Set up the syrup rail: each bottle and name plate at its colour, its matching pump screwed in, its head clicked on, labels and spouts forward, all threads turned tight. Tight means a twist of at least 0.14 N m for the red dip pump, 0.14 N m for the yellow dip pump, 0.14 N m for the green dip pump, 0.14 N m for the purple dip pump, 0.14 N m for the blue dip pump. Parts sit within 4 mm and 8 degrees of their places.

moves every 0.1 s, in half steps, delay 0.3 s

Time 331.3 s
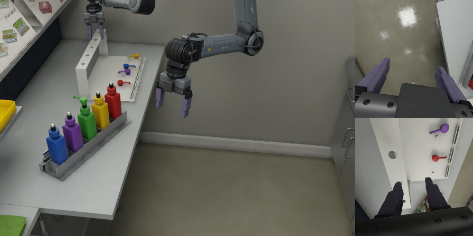C536 R403730731504597477600496501049e465666692 L498703540490599486417500556094e568669606

R545542562507536495500
R545542562509536494500
R545542564509536496500
R545540562507536496500
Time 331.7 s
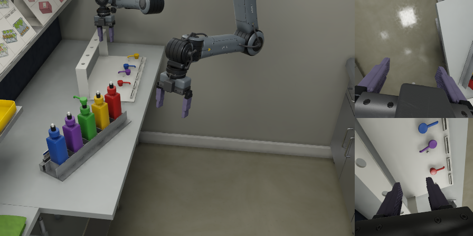C536 R413739745503598481596492474049e475670702 L498703540490599486417500556094e568669606

R543540561507536496500
R543542561508536498500
R545542560508536498500
R545542562508536498500
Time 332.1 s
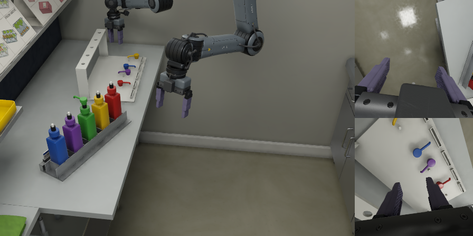C536 R423749759503599486585491448049e483671712 L498703540490599486417500556094e568669606

R543542563508538498500
R545542564508538498500
R545542562508536498500
R539542553508536500500
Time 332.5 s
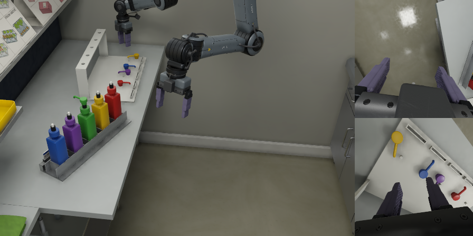C536 R433758772501600491567493426049e489670720 L498703540490599486417500556094e568669606

R531542545508534500500
R520538529506528499500
R509530515504522499500
R503516504504512501500
